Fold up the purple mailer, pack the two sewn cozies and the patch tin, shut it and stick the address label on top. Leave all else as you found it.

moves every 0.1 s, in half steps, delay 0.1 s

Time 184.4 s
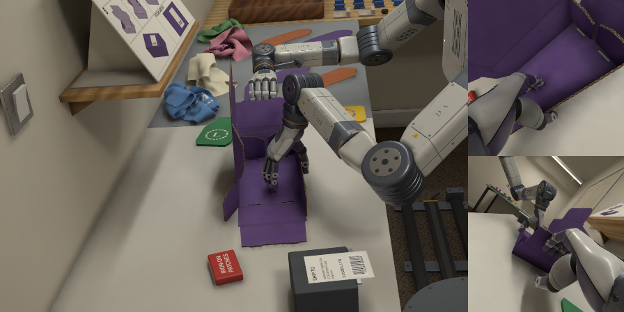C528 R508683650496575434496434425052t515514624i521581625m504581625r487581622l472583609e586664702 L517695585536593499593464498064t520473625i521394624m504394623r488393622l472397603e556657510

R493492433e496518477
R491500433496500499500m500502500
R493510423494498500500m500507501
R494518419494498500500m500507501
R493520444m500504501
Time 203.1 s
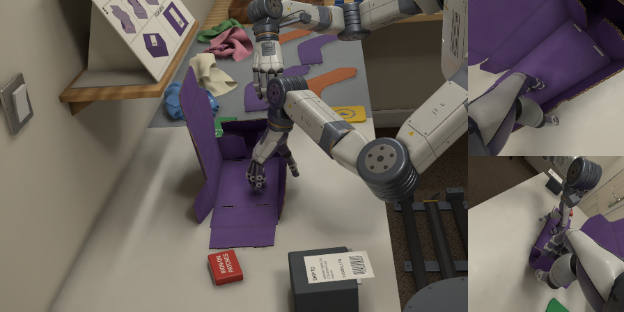C528 R512667638500600500494500400029t515525624i521568625m504569625r488570621l472571609e573645706 L509695584536593498593464493077t516486628i521400626m505389622r488393621l472397603e554656512

L541520492t499504500m493507505e511506487
L541520492t501495501m496507505
L541520492t501493502m499509505
L537522493m503514504
Lm506518504
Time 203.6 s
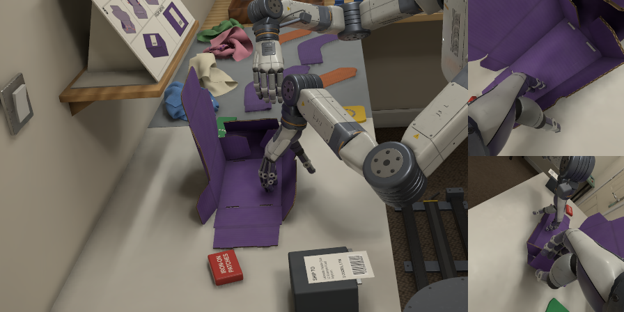C528 R512667638500600500494500400029t515525624i521568625m504569625r488570621l472571609e573645706 L517694584534594498594466492085t515492628i521400626m500384624r488393621l472397603e557657508

hold
hold
L513520499499500487500
hold
L511520500
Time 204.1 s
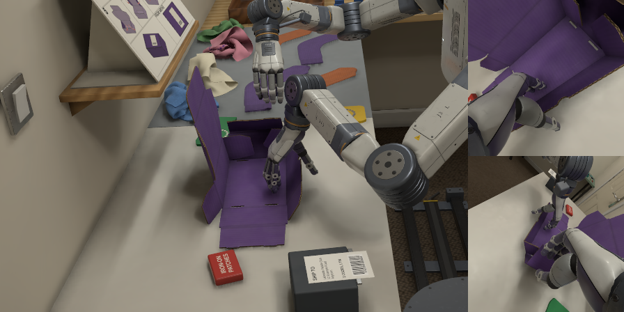C528 R512667638500600500494500400029t515525624i521568625m504569625r488570621l472571609e573645706 L518695583535594497593465493079t515491628i521400626m505395626r488393621l472397603e557657507

hold
hold
hold
hold
L508508497
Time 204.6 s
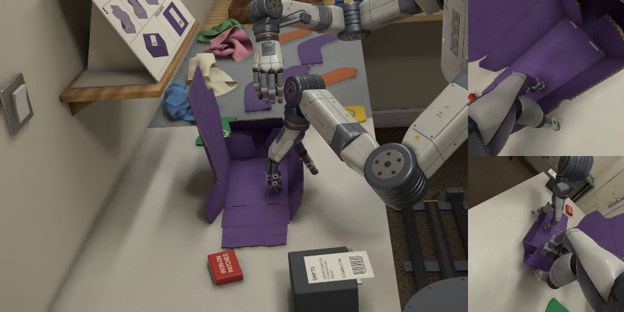C528 R512667638500600500494500400029t515525624i521568625m504569625r488570621l472571609e573645706 L518695583536593497593464493075t515491628i521400626m505401627r488393621l472397603e557657508

L508498497
L507490498m500501501
L504484500
L502484501t499507499
Lt498515497
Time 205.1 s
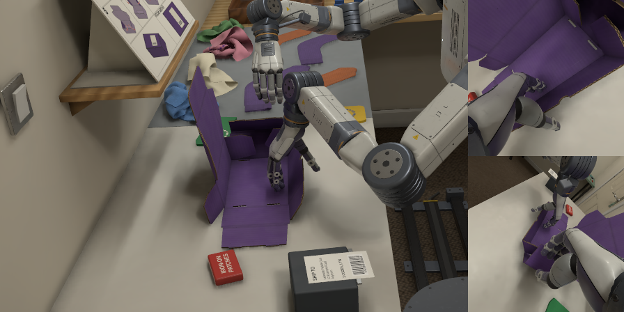C528 R512667638500600500494500400029t515525624i521568625m504569625r488570621l472571609e573645706 L519693583539592497592461493075t515491628i521400626m506402628r488393621l472397603e556657508

Lt498518496
Lt498516496
Lt499511497
Lt503504499i500494498m498492497
Lt503501500
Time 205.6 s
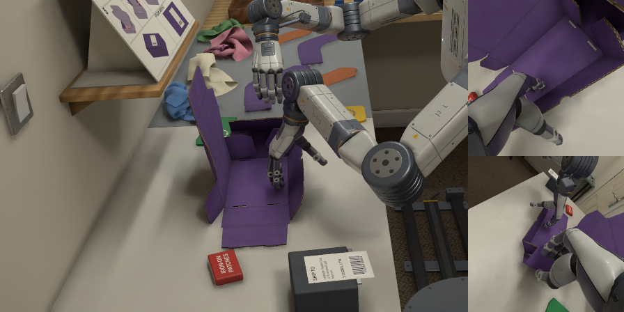C528 R512667638500600500494500400029t515525624i521568625m504569625r488570621l472571609e573645706 L519692583539592497592460493096t512512623i521400626m505402628r488393621l472397603e556656508

Lm499493498
hold
hold
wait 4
L480502501499500502500
L463504501500500504500
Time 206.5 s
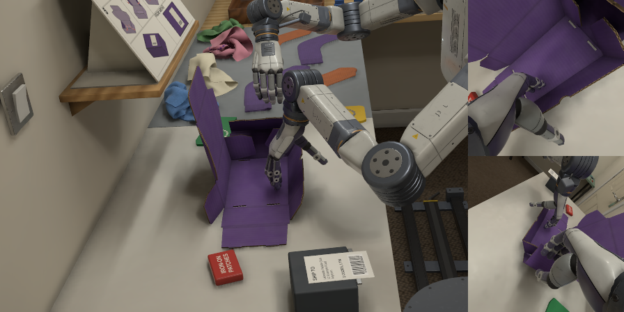C528 R512667638500600500494500400029t515525624i521568625m504569625r488570621l472571609e573645706 L519692583539592497592460493096t515512623i521395625m504393625r488393621l472397603e556656508

L452504501500500504500
L454504502500500504500
L470504501
L487506500
L498504499499500502500
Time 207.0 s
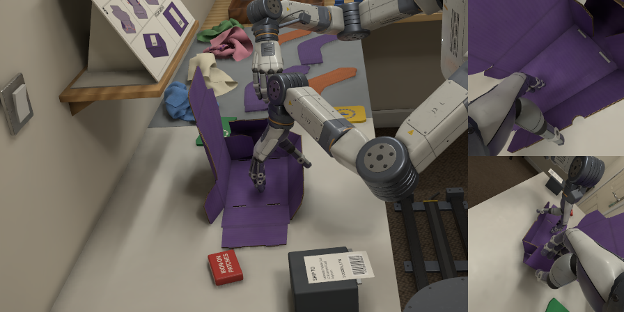C528 R512667638500600500494500400029t515525624i521568625m504569625r488570621l472571609e573645706 L509693583537593497593463492096t515513623i521395625m504393625r488393621l472397603e554655511

hold
hold
hold
L500512500
L500522500
L500530500t500497501
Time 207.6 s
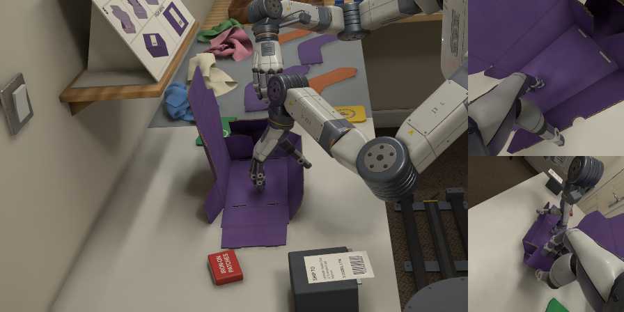C528 R512667638500600500494500400029t515525624i521568625m504569625r488570621l472571609e573645706 L509694583536593497593464493096t515514622i521395625m504393625r488393621l472397603e554655511

L500532500
L501532498500502494500t501494502
L501528498500502489500t501492503
L501526498499500487500t501490503
L501526498497500484500t500488504m501494502
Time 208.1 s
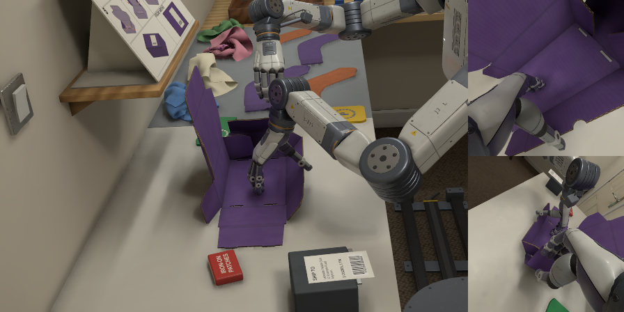C528 R513666638500600500494500400029t515525624i521568625m504569625r488570621l472571609e573645706 L508695584534594497594466492096t515518621i521395625m503397624r488393621l472397603e555656511

L503526499t501487504
Lt501487504m501493501
Lt501487504m501492501
Lt500486504m501491501
hold
Lt500485505m501490501
Lt501485504m501490500
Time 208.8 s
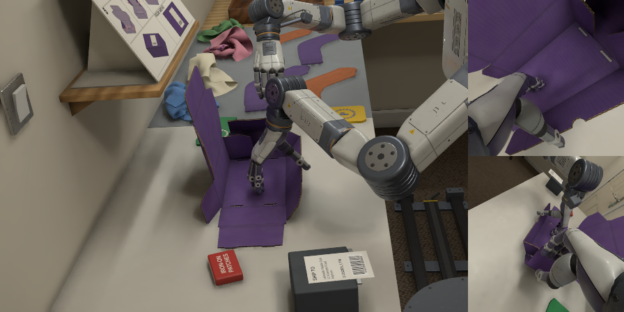C528 R513666638500600500494500400029t515525624i521568625m504569625r488570621l472571609e573645706 L508695584536593497593463492096t515515622i521395625m504397625r488393621l472397603e554655512

Lm502489500
Lt501483505m502489500
Lt499502500m502489500
Lt499508498
hold
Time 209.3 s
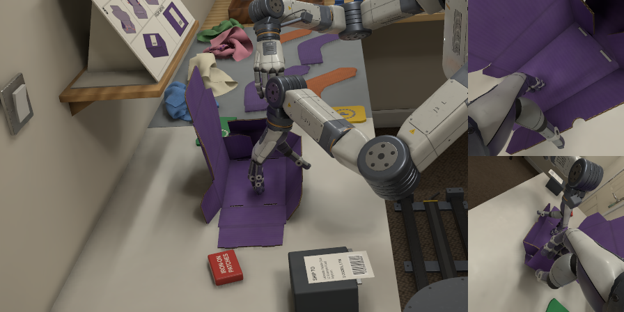C528 R513666638500600500494500400029t515525624i521568625m504569625r488570621l472571609e573645706 L508695584536593497593464493096t514518621i521395625m504398626r488393621l472397603e554655512

Lt499506497
hold
hold
Lm501486499
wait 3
Rt503501501i500504501
Rt525512499i501520501m500511503r500504501l500501500
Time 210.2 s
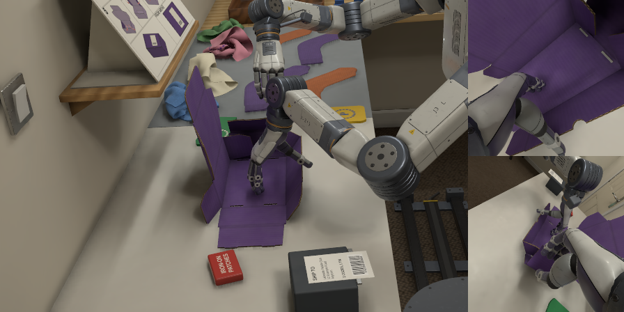C528 R513666638500600500494500400029t515525624i521568625m504569625r488570621l472571609e573645706 L508695584535593497593464493096t513524618i521395625m504399626r488393621l472397603e554655512

Rt546532487i503545494m500538503r499517502l497508500
Rt549551470i505561479m500568489r497548496l494521497
Rt526560457i504550476m501565479r496562483l490538486
Rt497553460r496555474l491541478
Rt486534473i501510492m501516488l495527483
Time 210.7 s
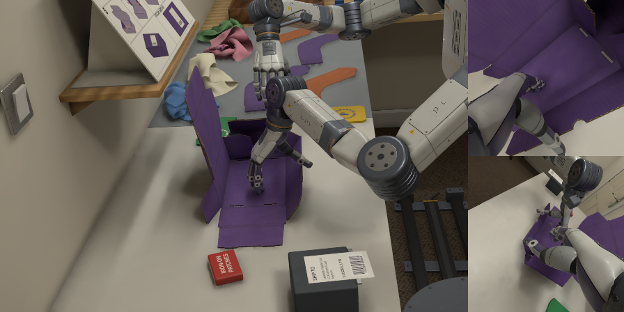C528 R513666638500600500494500400041t570581591i526634606m504639615r484625614l465600603e573645706 L508695584535593497593464493096t513524618i521395625m504399626r488393621l472397603e554655512

Rt494511490i500503498m500508493r499508493l499510493
Rt497495505i494483514m499486510r500493507l499504496
Rt495479513i491450526m499440518r502454522l501485510
Rt483466514i491422523m501403492r505412502l508444511
Rt471456504i496431510m503414458r507410465l515422486
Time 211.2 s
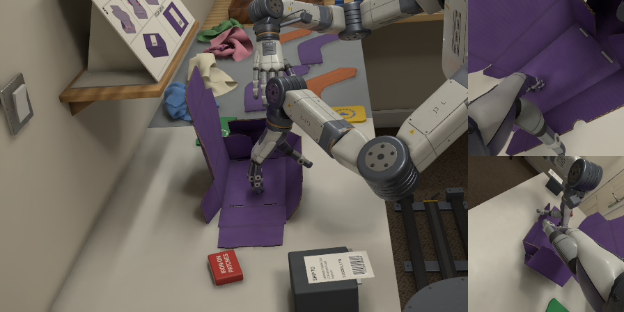C528 R513666638500600500494500400015t558596581i521622616m503629620r483630611l461617591e573645706 L508695584535593497593464493096t513524618i521395625m504399626r488393621l472397603e554655512

Rt470460497i500457499r506444447l513438461
Rt479475495i501485497m501488473r503483461l511473461
Rt490488495i500496499m500498493l504496482
Rt495497496i500496499m500500495r500500495l501500494
R500510496497506503500t498498497i500496499l500501496 Lt502488506m500494499
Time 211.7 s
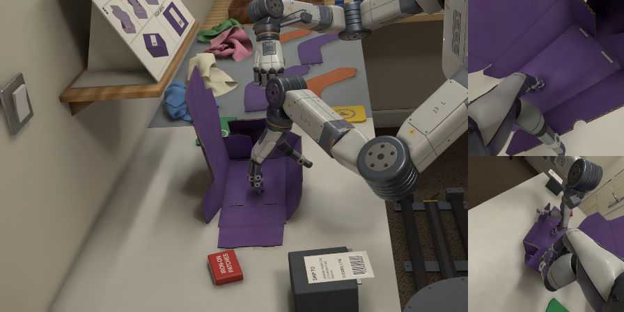C528 R513666638500600500494500400000t524546584i517552626m506543578r490540568l478538563e573645706 L508695584535593497593464493096t513524618i521395625m504399626r488393621l472397603e554655512

R512522485489518507500 Lm500493498
R527536474481532512500t499499499 Lm500492498
R539548464472544517500 Lt501492503m500491499
R545552459466552523500 Lt501491503m500490500
R548552458463556525500 Lt501490504m501490501
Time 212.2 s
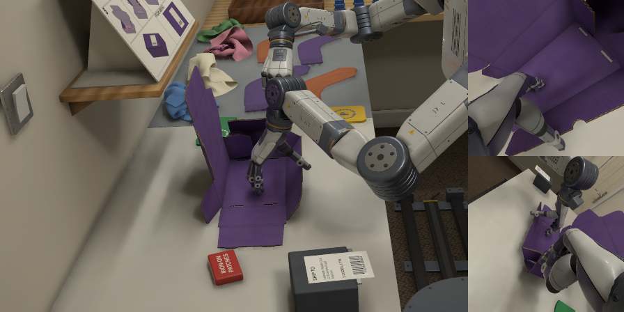C528 R517672633491599490476488404000t522544581i517548625m506544574r490540566l478539559e584651711 L508695584536593497593464492096t515518621i521395624m504398624r488393621l472397603e554655512

R543544461464554523500e620554511 Lt501490504m501489501
R535536464469546520500e607564487 Lt501489504m501488501
R528532466472540517500e611596444 Lt501488504m501488501
R525534469474540518500e631622396 Lt501488504m501487501
R525540467471546519500e660628347 Lt502487504m501487500
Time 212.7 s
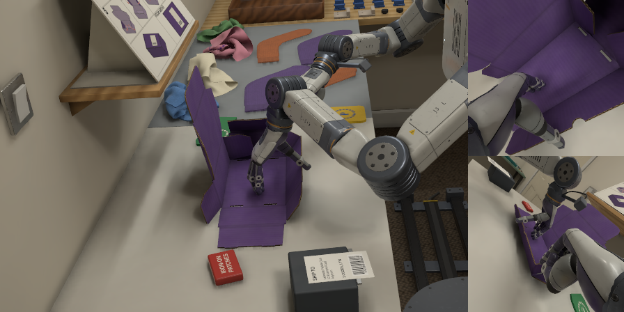C528 R528682622463588470443453432000t521544581i517548625m506544574r490540566l478539559e619673705 L508695584536593497593463492096t514516621i521395624m504397625r488393621l472397603e554655512

R526546465471550521500e671602319 Lt502486504m501486499
R521542467474544518500e652564318
R514534473481534512500e614530346 Lt502487504m502485498
R504522484e562510408
R496512494497506501500e522502465 Lm502485498
